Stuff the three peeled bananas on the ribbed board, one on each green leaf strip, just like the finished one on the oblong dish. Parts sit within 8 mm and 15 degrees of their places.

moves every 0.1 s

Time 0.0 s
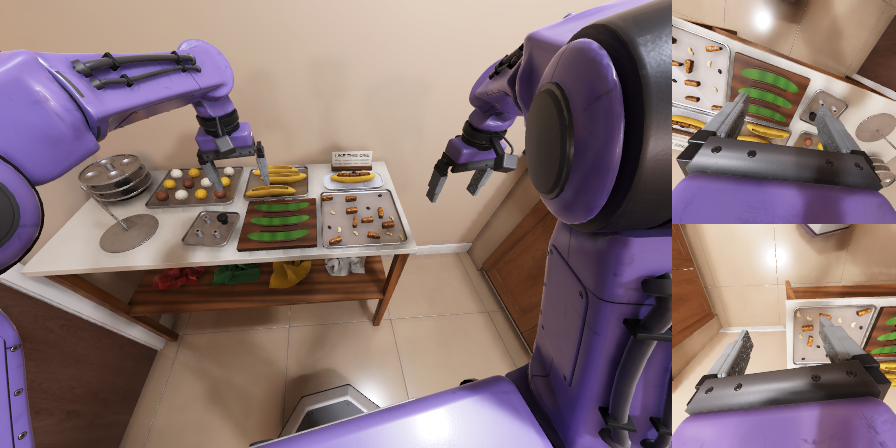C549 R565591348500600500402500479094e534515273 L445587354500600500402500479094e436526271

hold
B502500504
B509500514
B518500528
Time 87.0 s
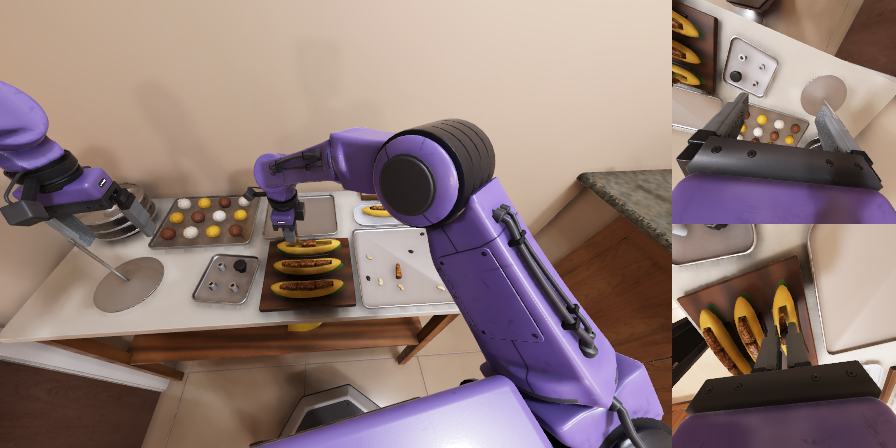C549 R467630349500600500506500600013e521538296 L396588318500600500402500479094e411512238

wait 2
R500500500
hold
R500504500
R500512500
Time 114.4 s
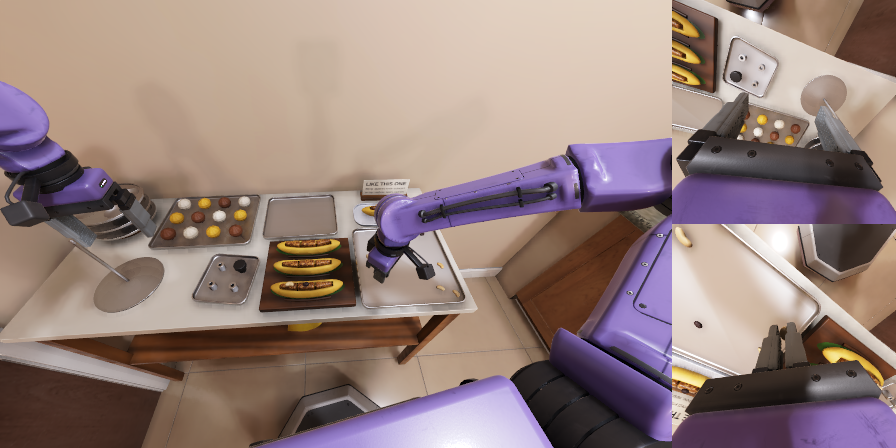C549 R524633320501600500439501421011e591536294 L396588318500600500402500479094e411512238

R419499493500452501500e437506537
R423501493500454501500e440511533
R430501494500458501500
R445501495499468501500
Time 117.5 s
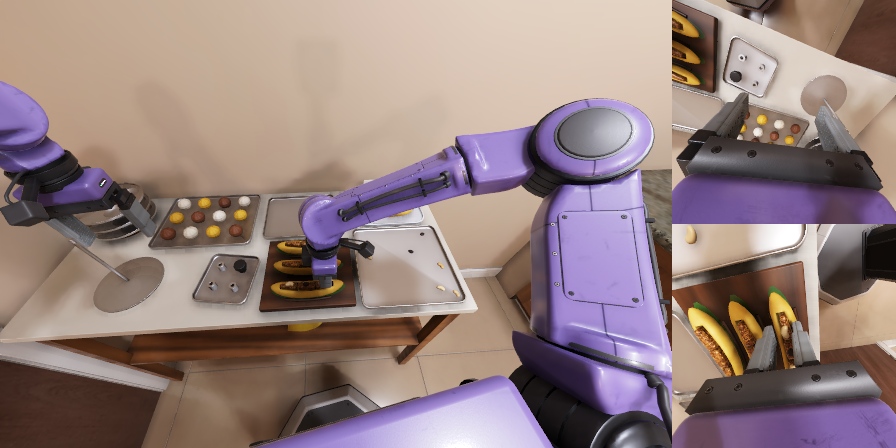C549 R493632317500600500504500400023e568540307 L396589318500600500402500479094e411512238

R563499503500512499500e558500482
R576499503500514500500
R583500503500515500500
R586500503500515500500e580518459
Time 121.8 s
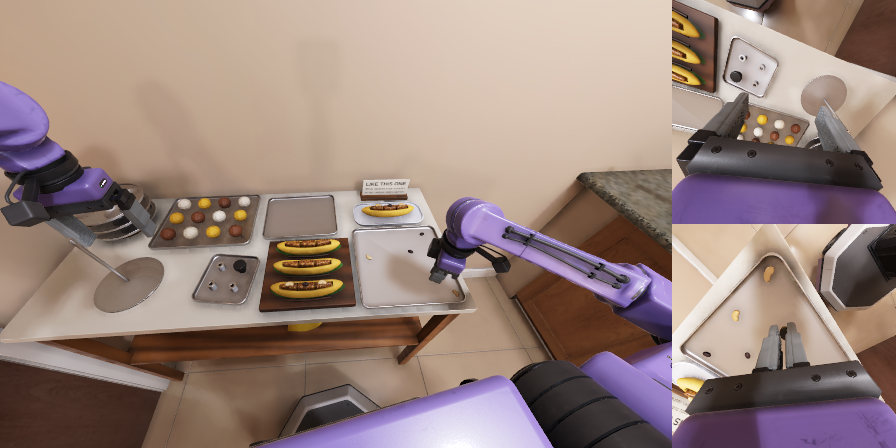C549 R560636322501600501458501409011e625581269 L396588318500600500402500479094e411512238

R418488510499488501500
R411496510500487501500
R409499510500487502500
R408500510500487502500e420463558
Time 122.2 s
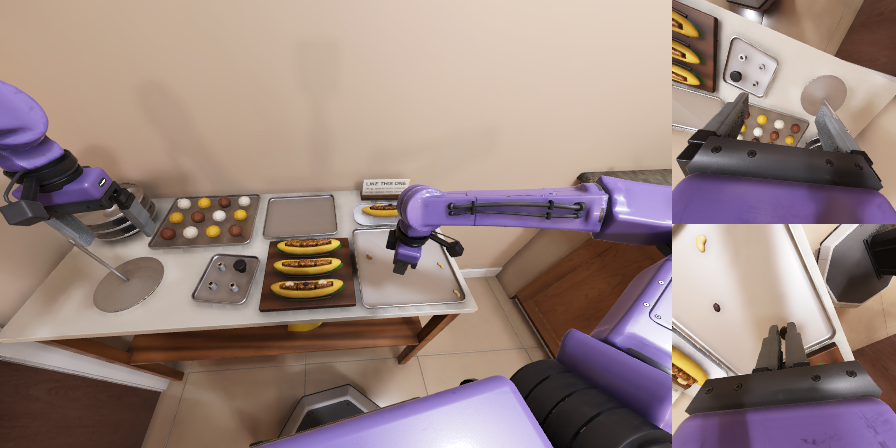C549 R535632325502600500470500405011e606550291 L396588318500600500402500479094e411512238

R409500509500487502500e420479550
R409501509500486502500e420490543
R409501509500486502500e420498536
R409500510500486502500e420504529
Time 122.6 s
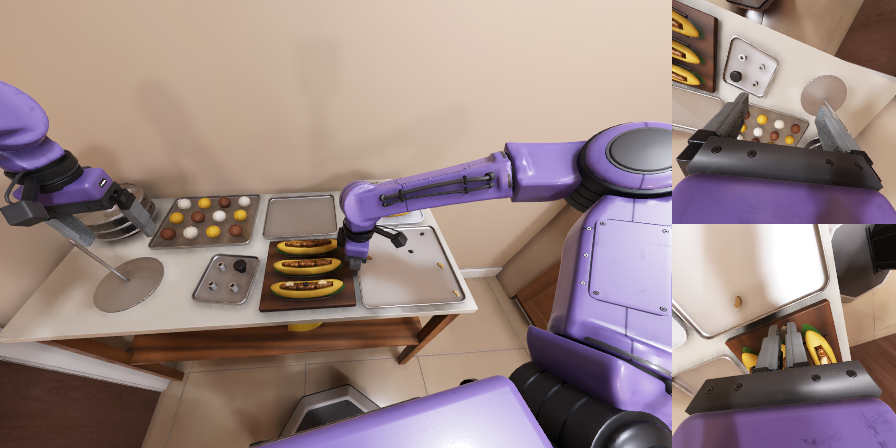C549 R507633328501600499484500401011e581545307 L396588318500600500402500479094e411512238

R410499510500487502500e421509523
R414499510500488502500e425513516
R420500509500489502500e430515510
R436500507501491502500e444515505
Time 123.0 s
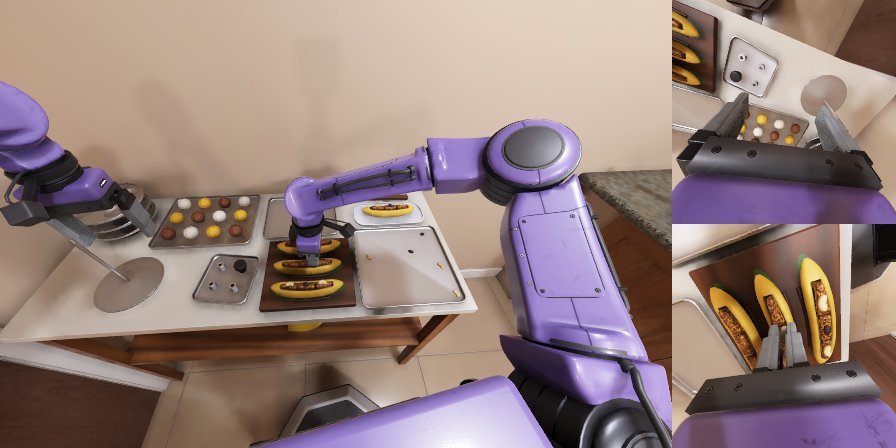C549 R480633332501600499498499400011e556548313 L396588318500600500402500479094e411512238

R454500505501493501500e460512502
R473500504
hold
R496500502500499501500
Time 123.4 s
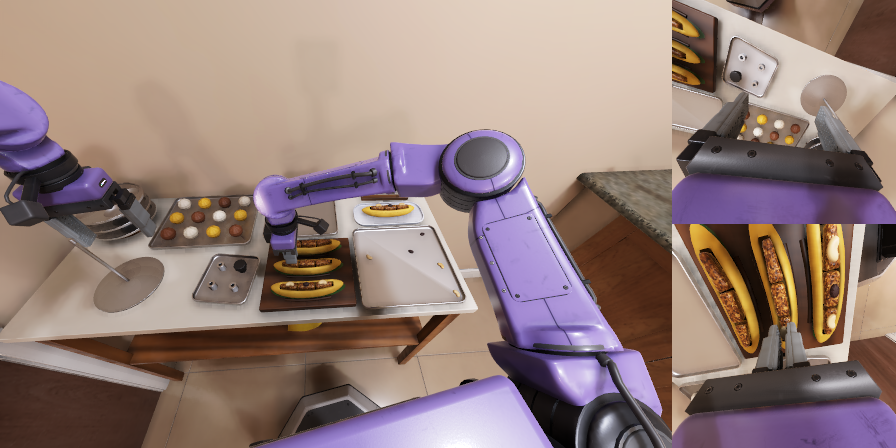C549 R469633333500600499504499400011e546551314 L396588318500600500402500479094e411512238

R499500501
hold
hold
R500500499501500500500
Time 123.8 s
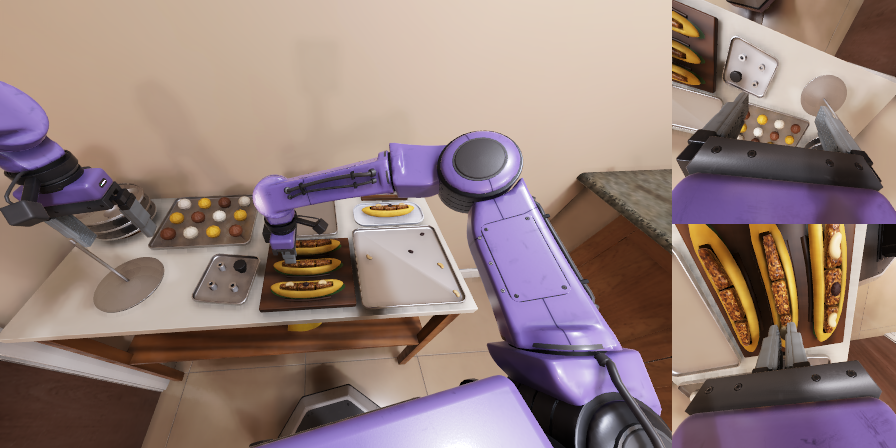C549 R468633333500600499504499400011e546551314 L396589318500600500402500479094e411512238

R500501498
R500504498
R499507499
R500508500
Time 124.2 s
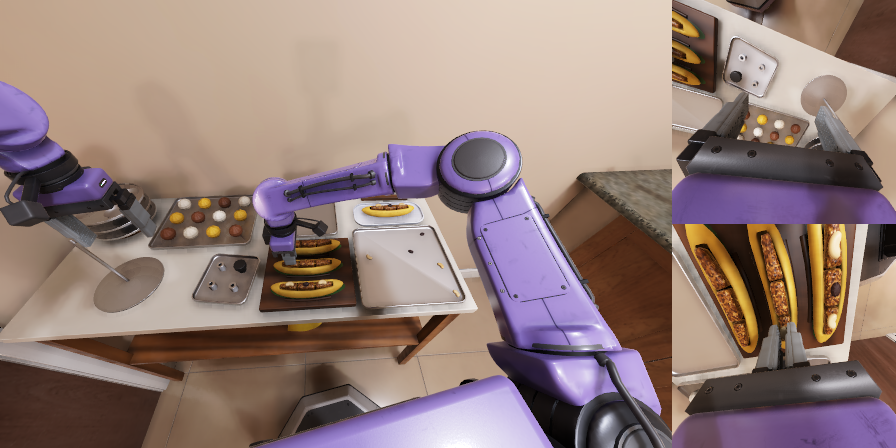C549 R468634333500600500504500400011e545551314 L396588318500600500402500479094e411512238

R500508500
hold
R500503500500500500515
hold
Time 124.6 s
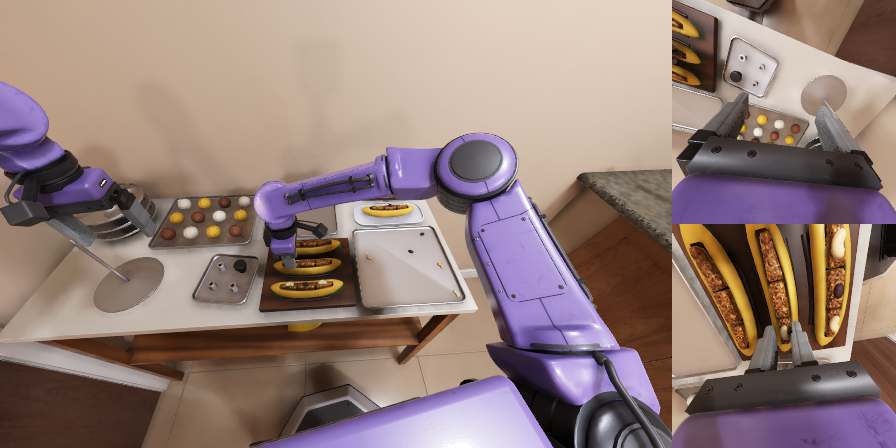C549 R468636333500600500504500400026e545552314 L396588318500600500402500479094e411512238

hold
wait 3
R500493500
R502488500
R509486501500501500500
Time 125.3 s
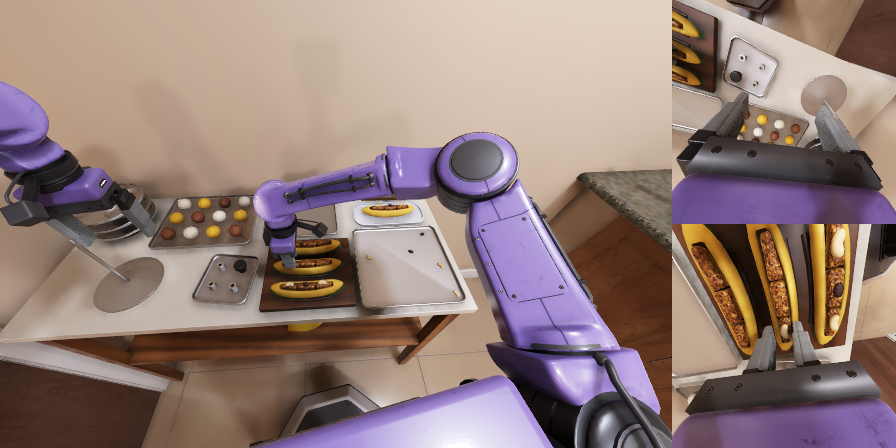C549 R468635333500600500504500400026e545551314 L396589318500600500402500479094e411512238

R521490503500503500497
R539495508500506500500e536492500
R556498512500509500500e550493499
R570499515500512500500e562494497
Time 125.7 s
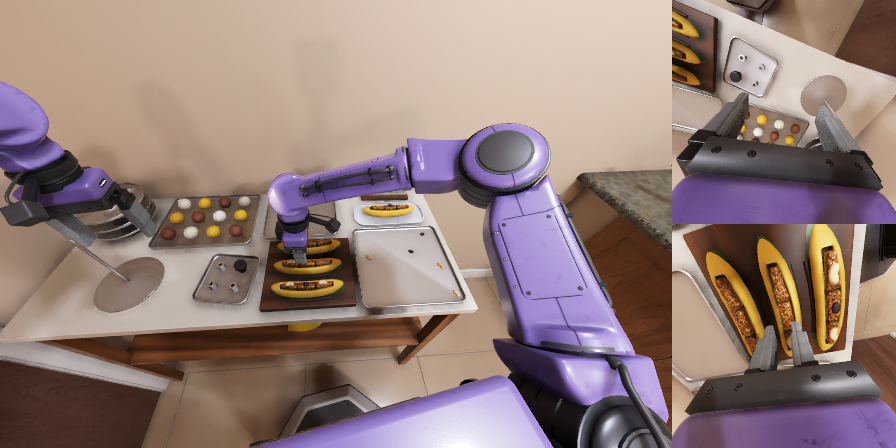C549 R478632335500600500499500400023e554548313 L396589318500600500402500479094e411512238

R578500516500513500500e567495492
R582500516500514500500e569497487
R583500516500514500500e568500482
R583500516499514499500e566504479
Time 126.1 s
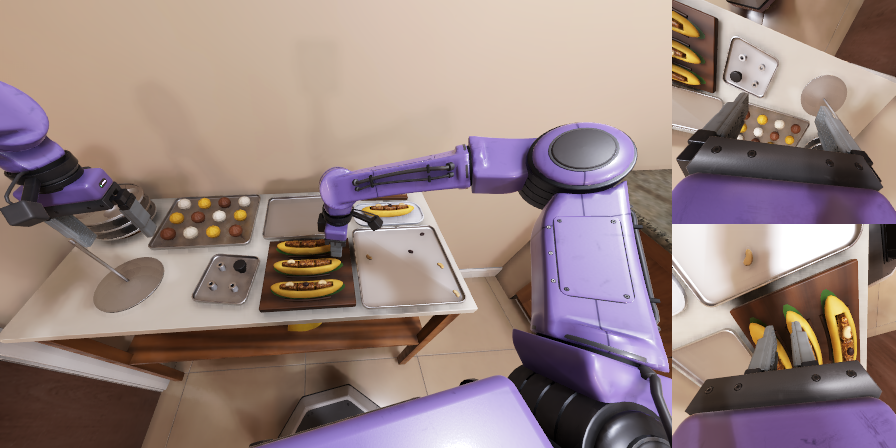C549 R502632340499600501485501401023e576547310 L396589318500600500402500479094e411512238

R583500517499514499500e564507475
R584502517499514499500e560511473
R583504517500514499500e558515470
R583512517500513499500e553521470
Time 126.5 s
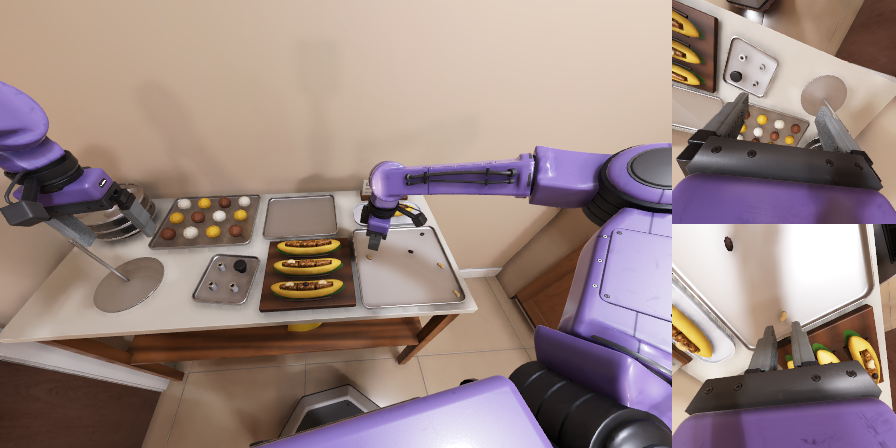C549 R528632345499600500470500405023e595550301 L396589318500600500402500479094e411512238

R580521516500513499500e546525472
R571531514500512499500e536527478
R558536512500510499500
R539533508
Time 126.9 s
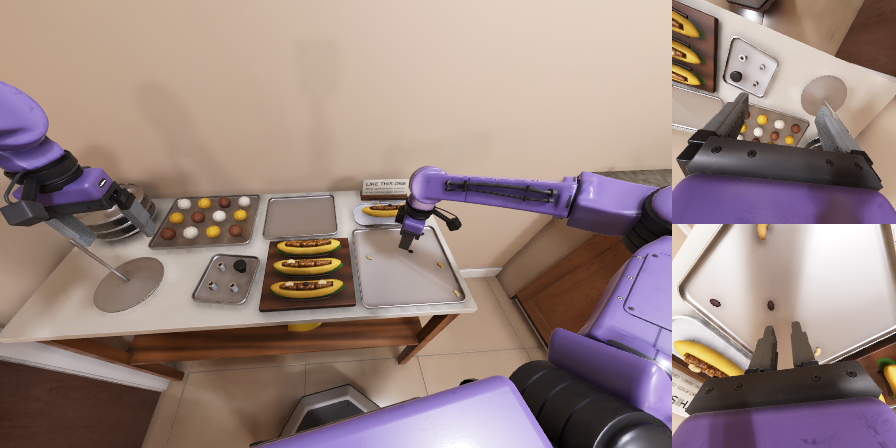C549 R551640349499600500458500409023e608558293 L396588318500600500402500479094e411512238

R523525505500504499500
R510514502
hold
R501502500
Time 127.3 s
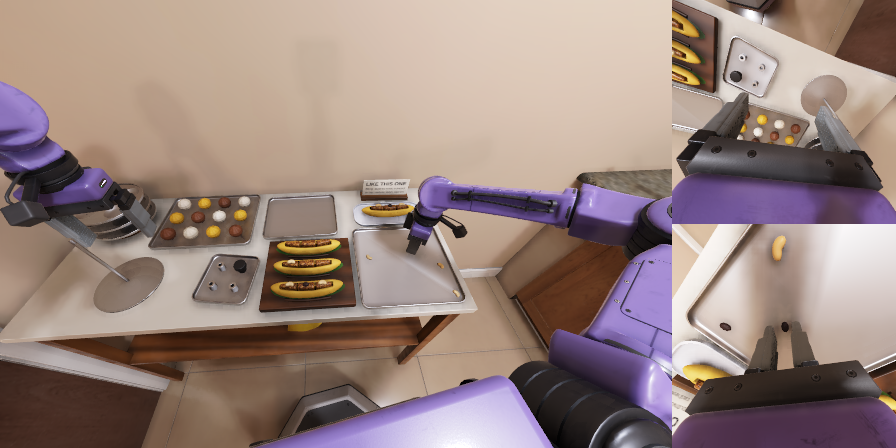C549 R557646350500600500454500411023e610561293 L396589318500600500402500479094e411512238

hold
hold
R499505499
R499509499
R499512498
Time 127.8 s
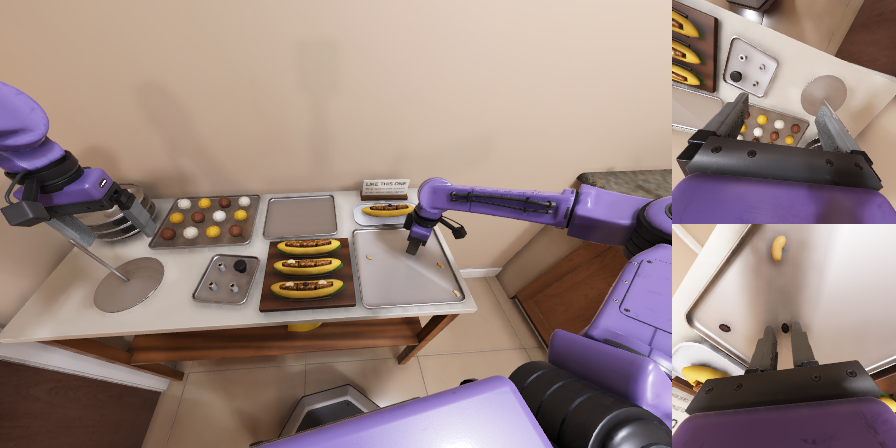C549 R557647350500600500454500411023e610561293 L396589318500600500402500479094e411512238

R500511499
R500508499
hold
R500502500
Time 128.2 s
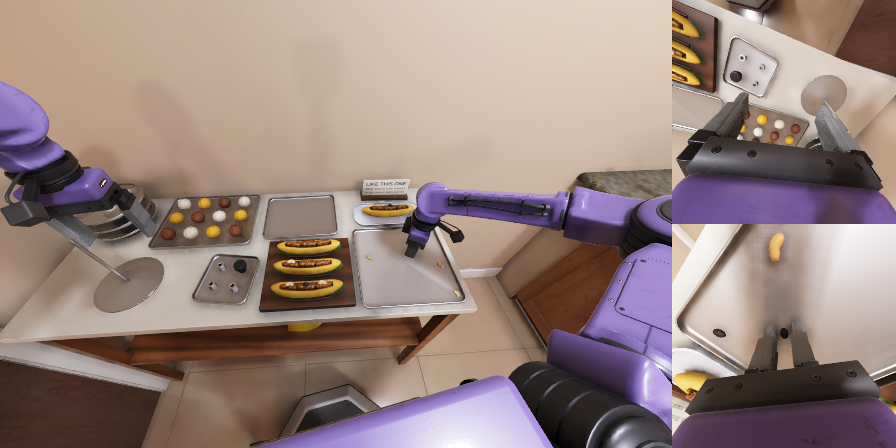C549 R557650350500600500454500411023e609562294 L396589318500600500402500479094e411512238

hold
R500500500499500500486
hold
hold
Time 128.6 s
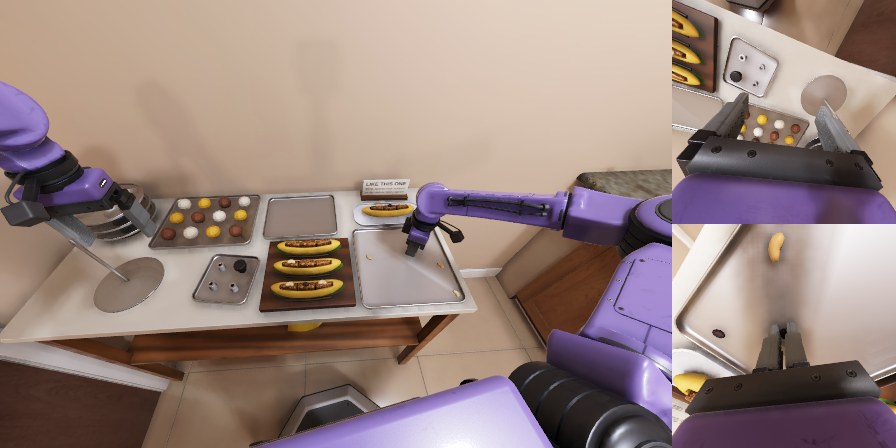C549 R557651350500600500454500411010e609562294 L396589318500600500402500479094e411512238

R500500500500500500500
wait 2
R500490500
R497480499
R487464497500498500500
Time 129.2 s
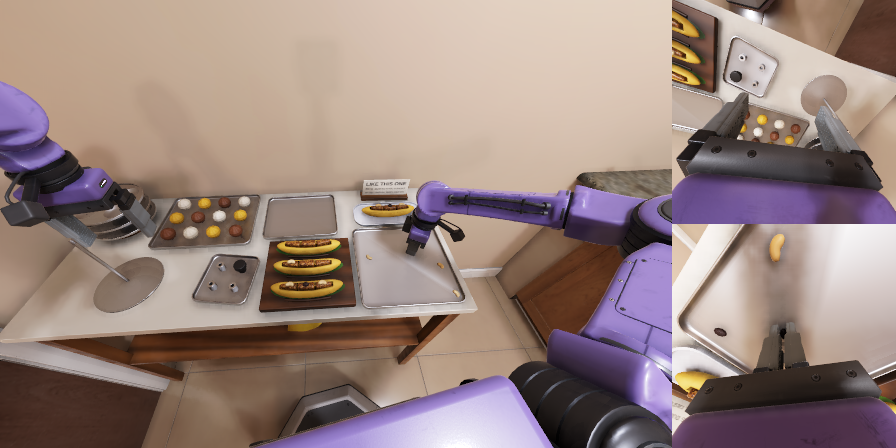C549 R556649350500600500454500411010e609561293 L396589318500600500402500479094e411512238

R473455493500495500500e493482500
R453457489500491500500e482478509
R435466485500487500500e469476519
R421480482500485500500e456476528
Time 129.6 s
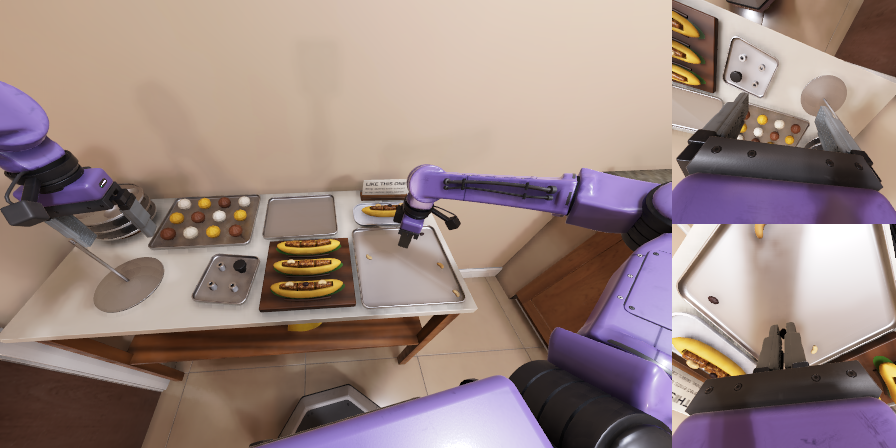C549 R545636348500600500461500408010e605555295 L396588318500600500402500479094e411512238

R414490480500484500500e447479532
R410497479500483500500e439483533
R409500478500483501500e434488531
R409501478500483501500e430492528
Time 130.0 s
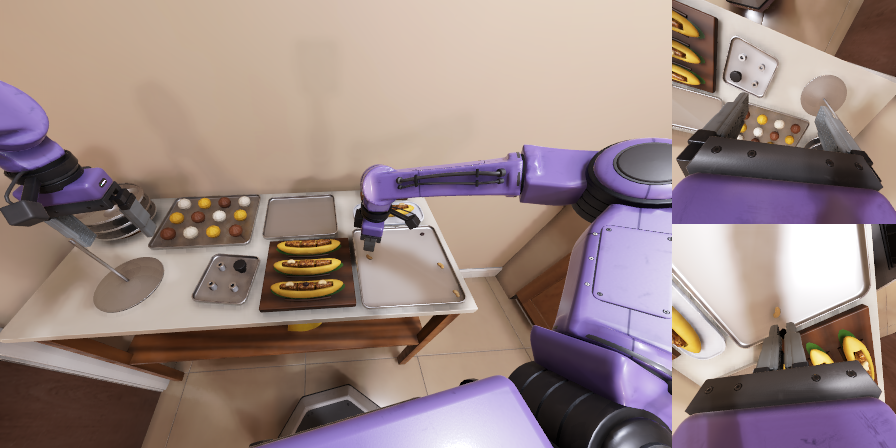C549 R518633342501600500478501402010e587548305 L396588318500600500402500479094e411512238

R410501478500483501500e429497524
R413500479500483501500e429501519
R419500480500485501500e433504513
R435500484500488501500e446505508
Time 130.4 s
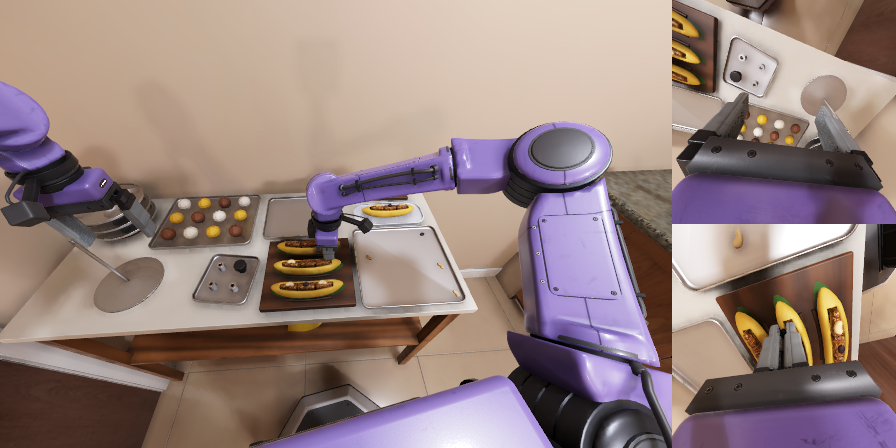C549 R490633336501600500496500400010e565548312 L396589318500600500402500479094e411512238

R453500488500491501500
R473500494
hold
hold
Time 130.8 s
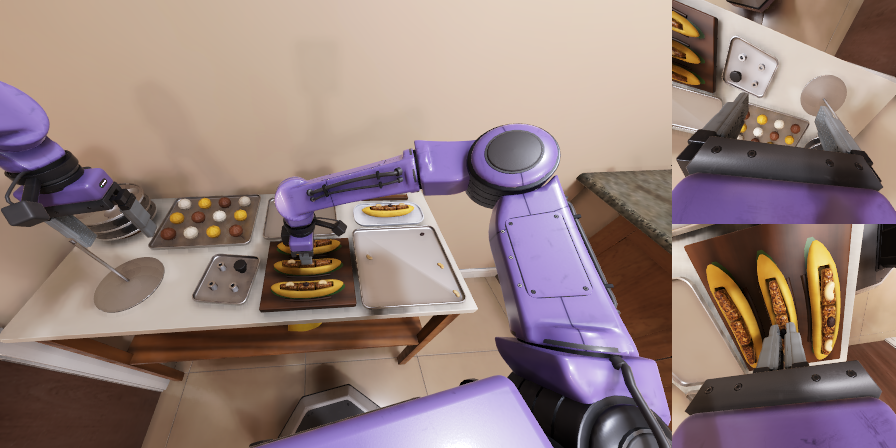C549 R479633333501600500504500400010e555549314 L396589318500600500402500479094e411512238

hold
R499500500500500501500
hold
R500500500
hold
R501502500
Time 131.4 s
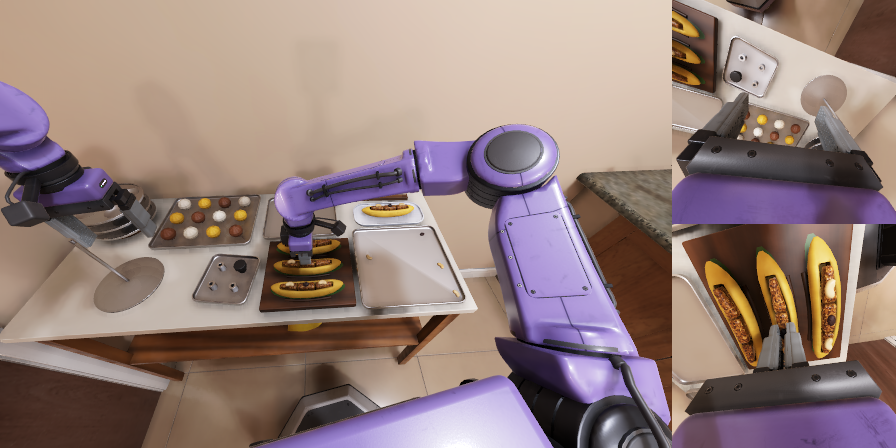C549 R478633333500600500504500400010e555549314 L396589318500600500402500479094e411512238

R501505500
R501507500
R500508500
R500507500
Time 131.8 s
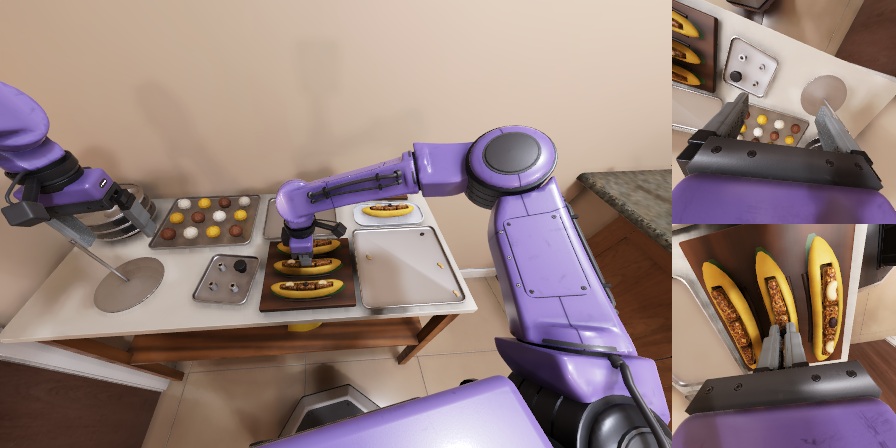C549 R478635333500600500504500400010e555550314 L396589318500600500402500479094e411512238

hold
R500502500500500500515
hold
hold
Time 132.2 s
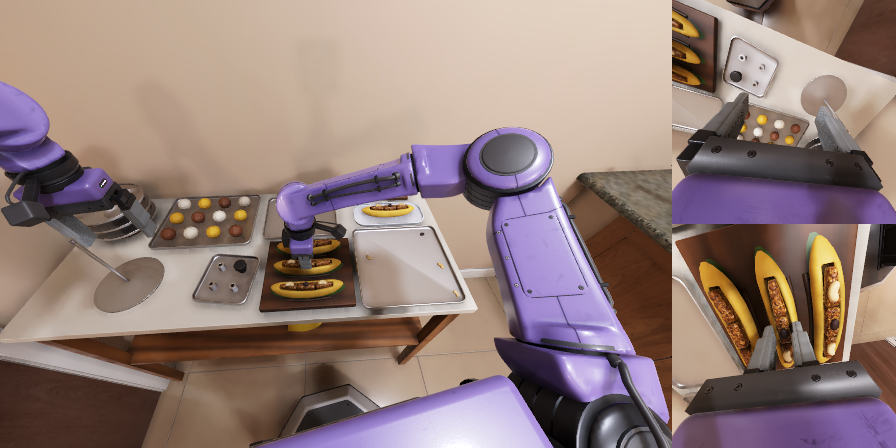C549 R478636333500600500504500400025e554550314 L396589318500600500402500479094e411512238

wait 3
R500493500
R500487500
R501485500
R504488500500501499500
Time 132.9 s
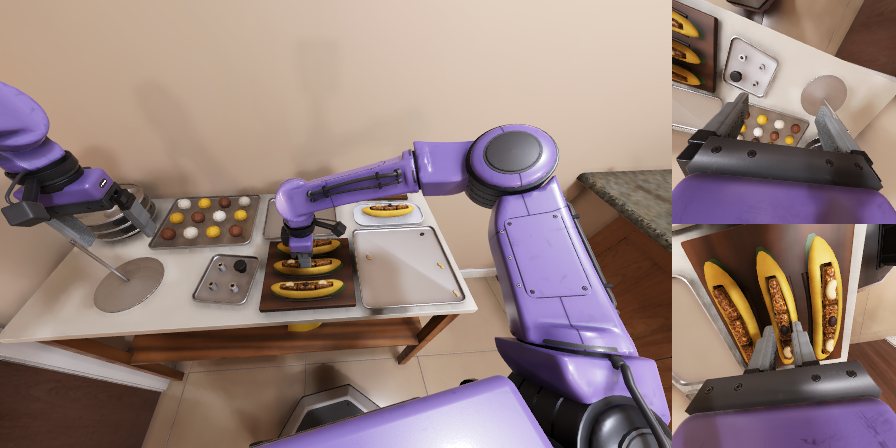C549 R478633333500600500504500400025e555549313 L396589318500600500402500479094e411512238

R515493501500505499500
R529497502500509500495e526495497
R550499504500515500500e545494494
R567500504500520500500e559493489
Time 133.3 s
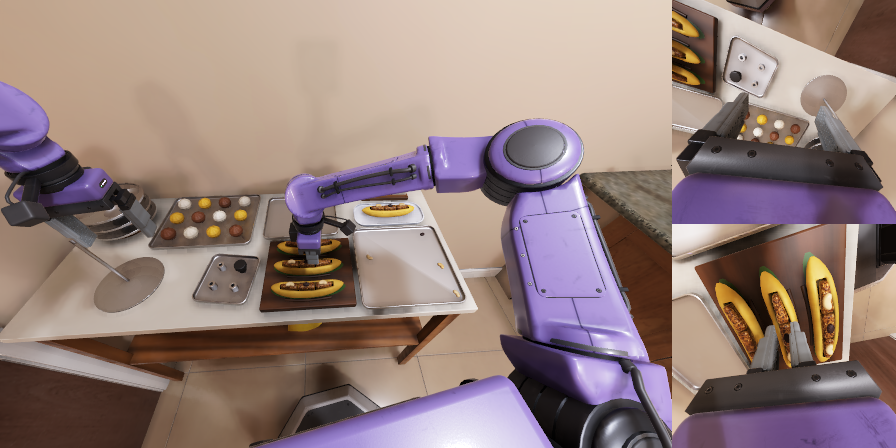C549 R486632333500600500497500400020e562547312 L396589318500600500402500479094e412512238

R579499505500524500500e567492482
R585500505499526500500e571495476
R587500505499527500500e572499470
R588500505499527499500e571505466
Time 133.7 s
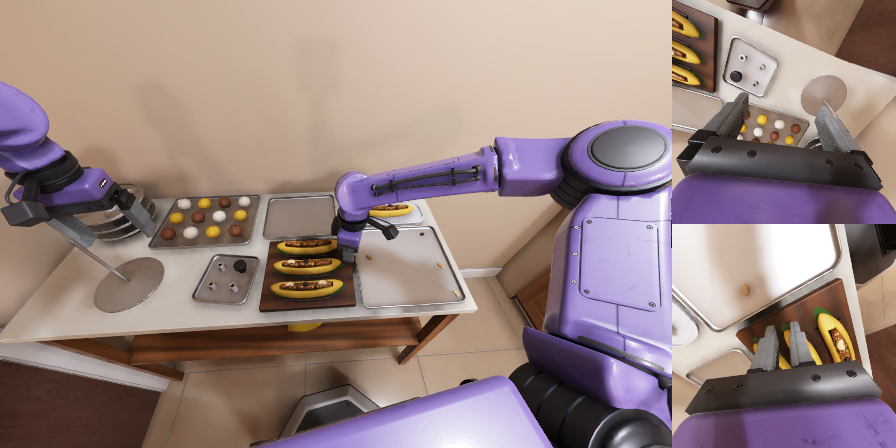C549 R511632335499600500470500405020e583545306 L396589318500600500402500479094e411512238

R588500505499528499500e568510461
R588500505499527499500e566517458
R588501505499527499500e563524454
R588504505500527499500e559532452
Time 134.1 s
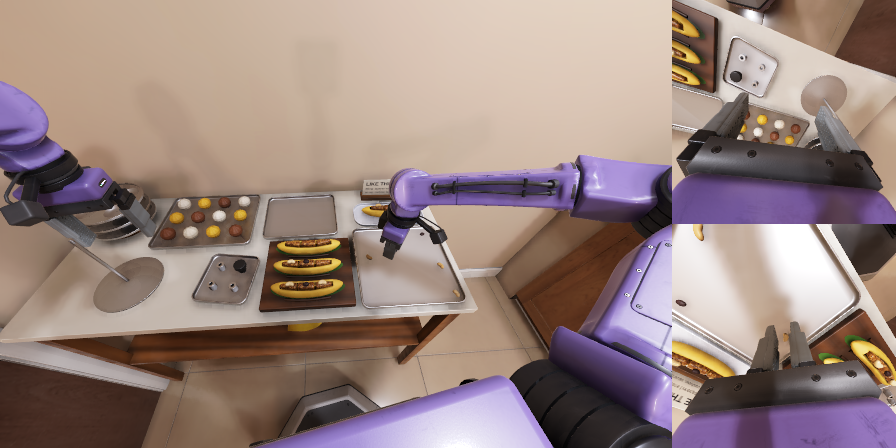C549 R538631336499600500444500417020e605549292 L396588318500600500402500479094e411512238

R587512506500527499500e553544453
R585521505500527499500
R574532504499523499500
R561538503499519499500
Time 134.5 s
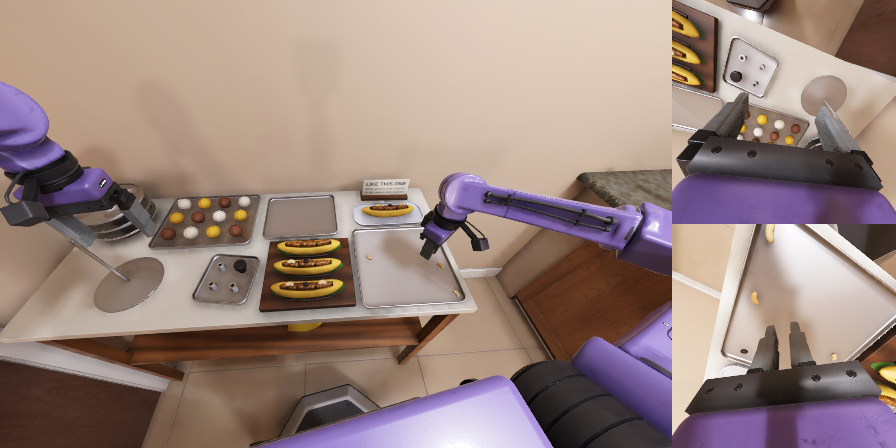C549 R565636338499600500422499437020e621565277 L396589318500600500402500479094e411512238

R541536502499513498500
R525527501
R512516500500504498500
hold
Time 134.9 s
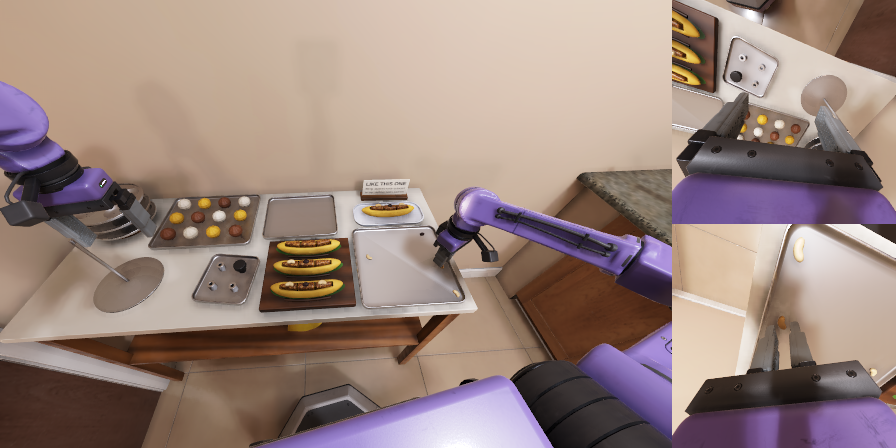C549 R575646338500600499416500446020e624574272 L396589318500600500402500479094e411512238

hold
hold
hold
R500501501500501500500
R500502502500502501500
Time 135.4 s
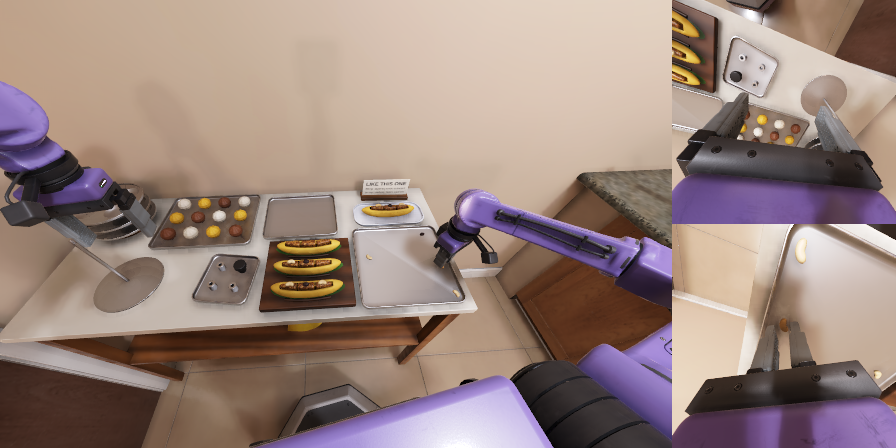C549 R576646338501600500415500447020e624575272 L396589318500600500402500479094e411512238

R500506502
R500509502
R500511501
R500510500
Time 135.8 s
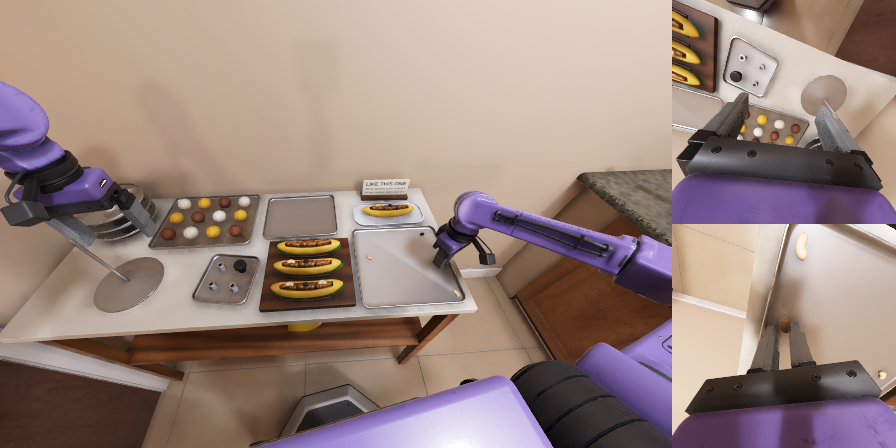C549 R576649339500600500414500448020e624573273 L396589318500600500402500479094e411512238

hold
R500504500
hold
hold
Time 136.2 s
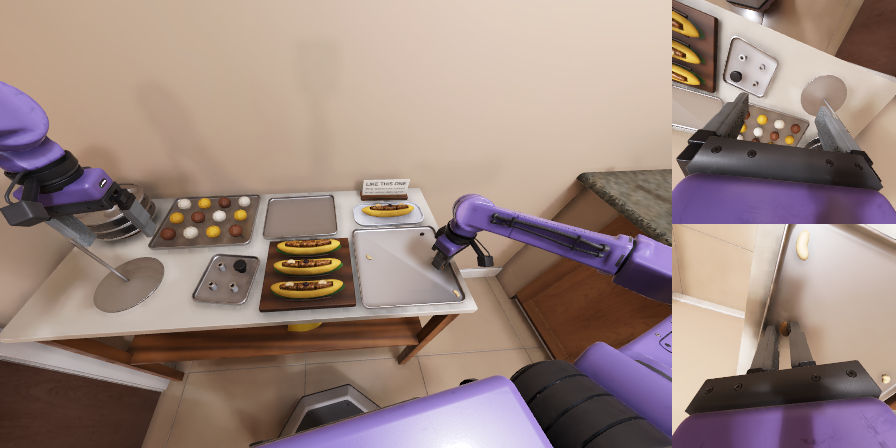C549 R576651339500600500414500448020e624573274 L396589318500600500402500479094e411512238

hold
R500499500500500500490
hold
hold
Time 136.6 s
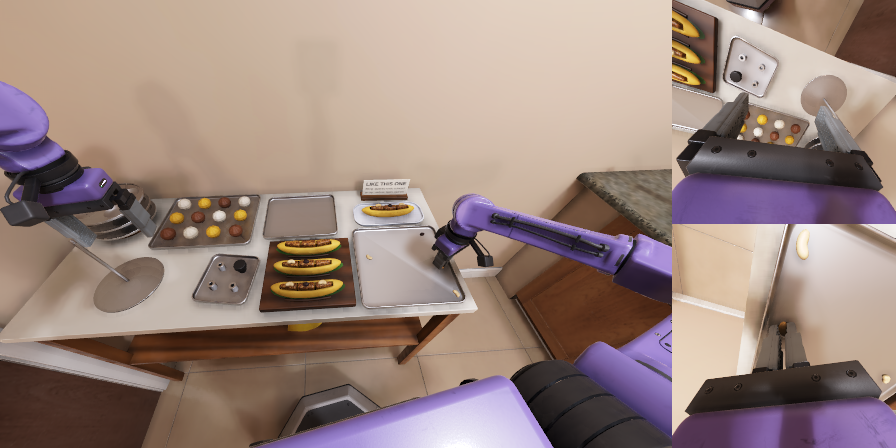C549 R576650339500600500414500448011e624573274 L396589318500600500402500479094e411512238

hold
R499492500
R497482500500499500500
R488467499500496500500
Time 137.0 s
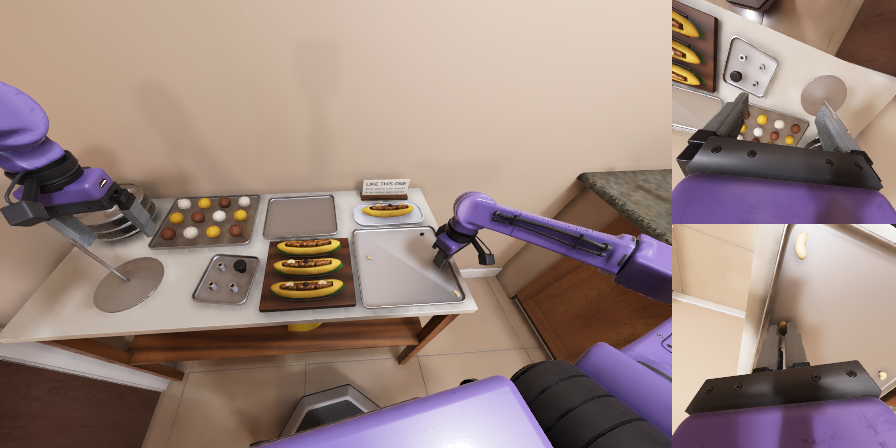C549 R575648339500600500415500448011e624573273 L396589318500600500402500479094e411512238

R477457498500492500500
R457457497500485499500e484461521
R440464496500479499500e473449532
R424478495500474499500
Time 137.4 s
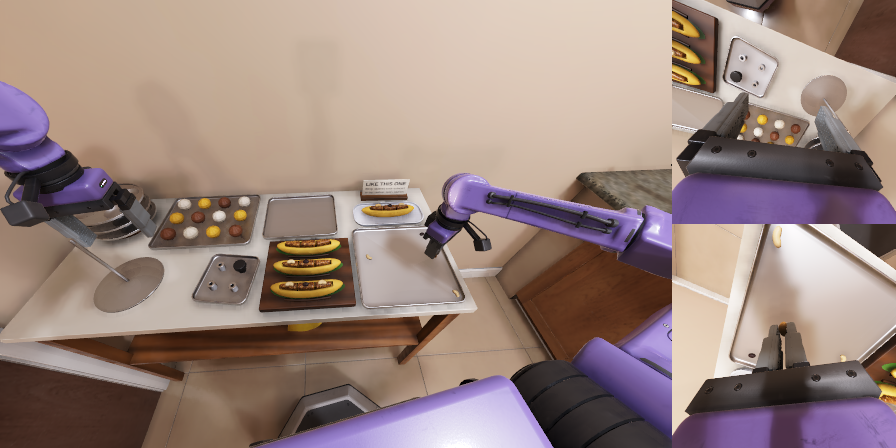C549 R562635339501600500424501435011e620564278 L396588318500600500402500479094e411512238

R416490494500471500500
R412497493500470501500
R411501492499469501500e439472549
R410501492499469501500e436481546
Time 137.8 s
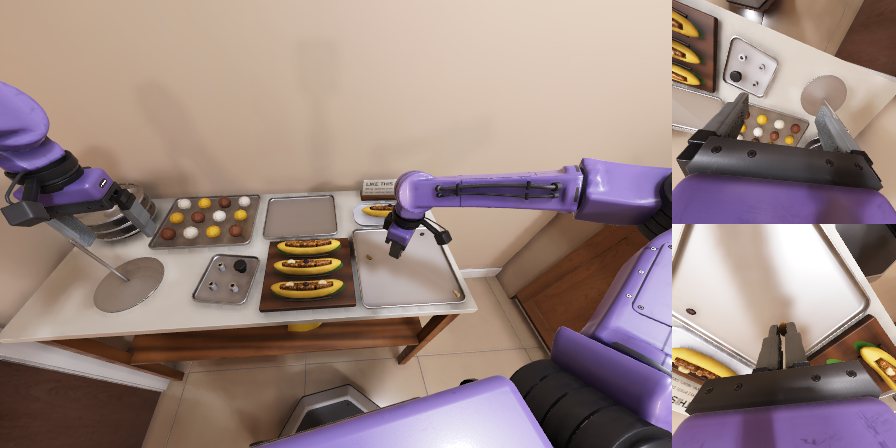C549 R535633337502600500448501414011e604549293 L396589318500600500402500479094e411512238

R410501493500469501500e434489543
R410501493500469502500e431495538
R411501493500470502500e430500533
R415501493500471502500e432504527
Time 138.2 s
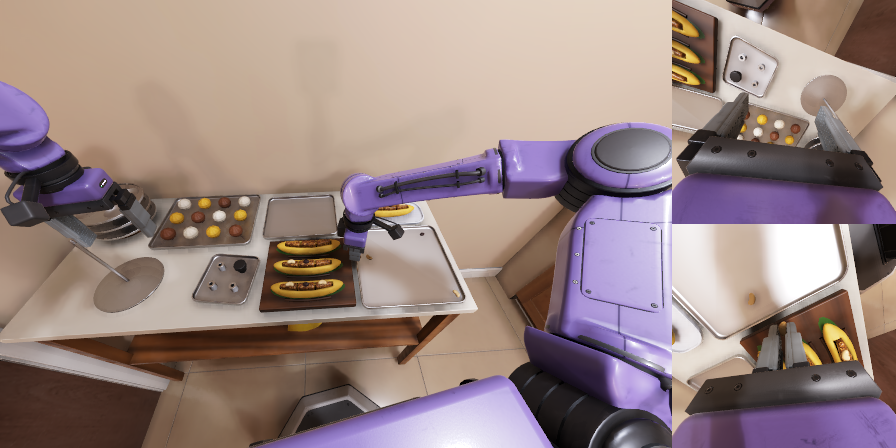C549 R508633335501600500479500402011e582545306 L396589318500600500402500479094e411512238

R422501494500473501500e436508522
R438500495500479501500e449509515
R455500497500485501500
R475500499500491501500
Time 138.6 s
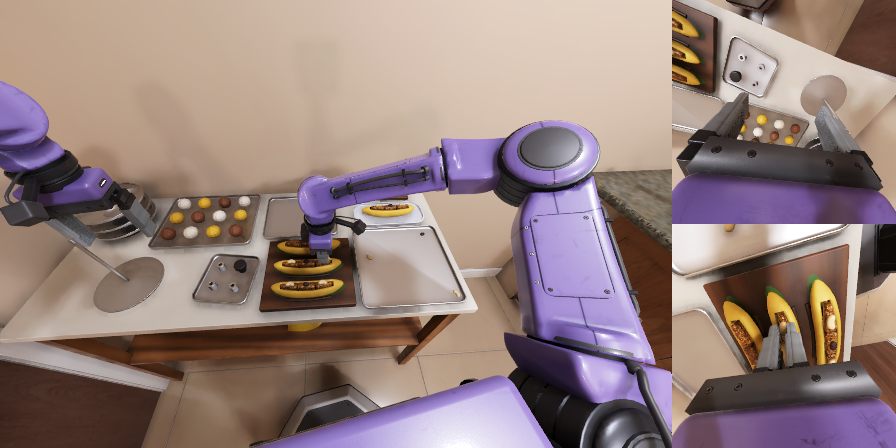C549 R489633334501600499502499400011e564547312 L396588318500600500402500479094e412512238

R488500500
hold
R499500500
hold
hold
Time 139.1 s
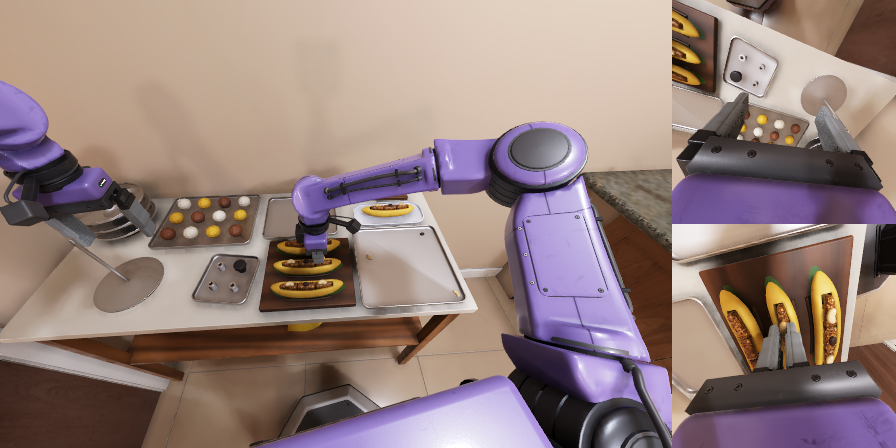C549 R487633334501600500505500400011e562548313 L396588318500600500402500479094e411512238

R501503500501500501500
R502505500
R502507500
R501506500
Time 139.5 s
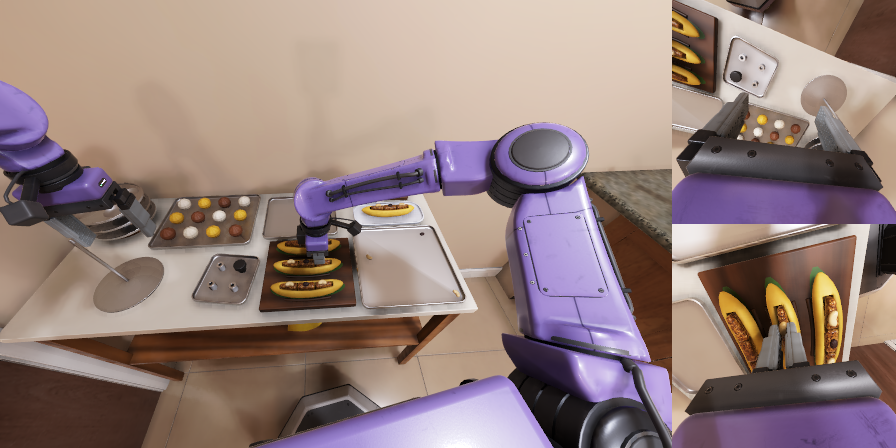C549 R487635334500600500505500400011e562548313 L396588318500600500402500479094e411512238

R500505500
R500503500500500500515
R500501500
hold
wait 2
